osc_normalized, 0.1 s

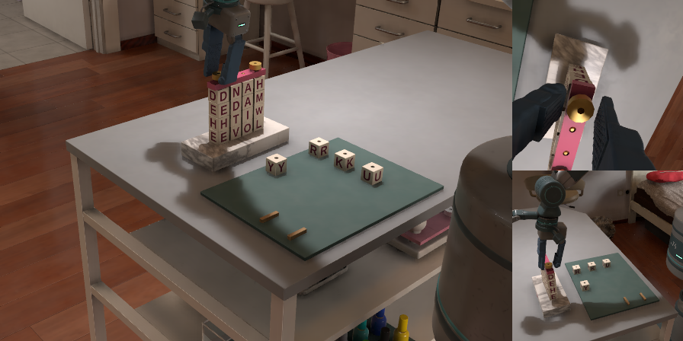R 738 91 184, 19 2 -98, 97 13 19, 33. Base. Camera -387 827 679, 70 -53 -47, -59 -81 2

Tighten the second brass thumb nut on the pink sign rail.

[-0.010, 0.019, -0.002, -0.005, -0.002, 0.329, 0.26, 0.000, 0.000, 0.000]
